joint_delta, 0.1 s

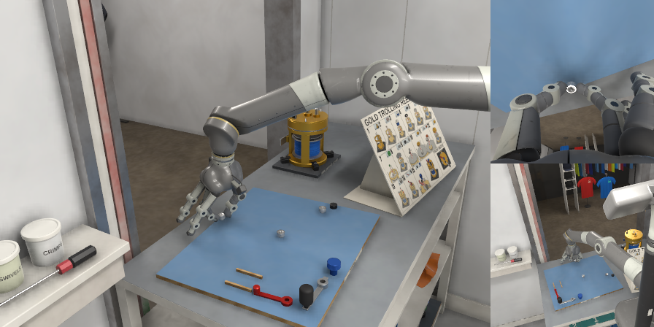R joints -15 80 13 33 -41 71 -59, 827 230 842, 16 -7 -99, 42 91 0, 16, tips 0 -22 175, 30 108 169, 0 17 177, -30 110 168. Torso joints 819. Base. Camera 105 1147 1522, 52 -75 -41, -83 -55 -4

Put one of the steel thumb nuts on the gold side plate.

R502485500509501506497486t500505499i500492505m500493498r500492505 B500500500
